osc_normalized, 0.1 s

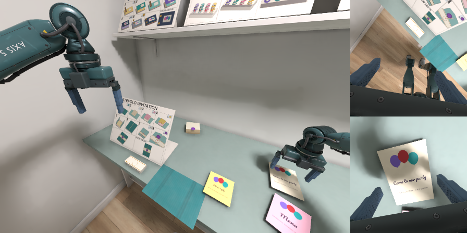R 444 -502 66, 1 0 -100, -52 -86 -1, 110. L 445 231 373, 0 0 -100, 0 -100 0, 110. Base. Camera 120 0 533, 87 0 -50, 0 -100 0

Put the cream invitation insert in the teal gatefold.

[0.000, -0.001, -0.047, 0.000, 0.000, 0.000, -1.00, 0.000, 0.000, 0.000, 0.000, 0.000, 0.000, -1.00, 0.000, 0.000, 0.000]
